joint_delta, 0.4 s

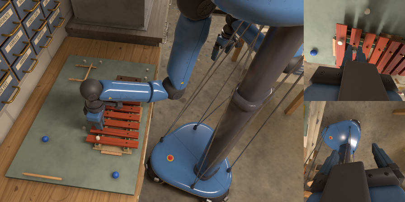R joints 4 -40 142 0 -102 1, 195 -223 127, 0 0 -100, -7 -100 0, 94. L joints 69 -2 113 0 -111 -25, 200 528 117, 0 0 -100, 70 -72 0, 15. Torso joints 770. Base. Camera -307 695 930, 46 -41 -79, -62 -79 4

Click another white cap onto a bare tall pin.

R498500500500500502500 L500500495500504500485 B500500500
